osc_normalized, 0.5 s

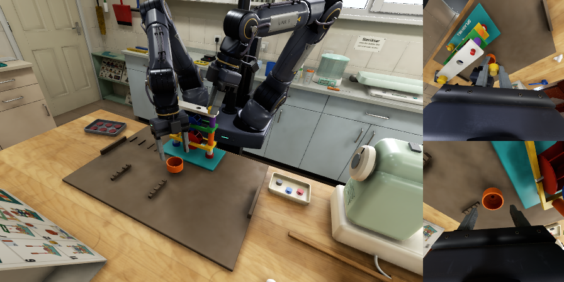R 511 1 94, 13 22 -97, -86 50 0, 74. L 438 90 245, 19 -18 -96, 71 71 0, 23. Base. Camera 935 299 491, -77 -31 -56, -42 90 7

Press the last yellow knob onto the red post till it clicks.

[-0.002, 0.001, -0.002, 0.000, 0.000, 0.000, -0.34, -0.279, -0.071, 0.100, 0.000, 0.000, 0.000, 1.00, 0.000, 0.000, 0.000]
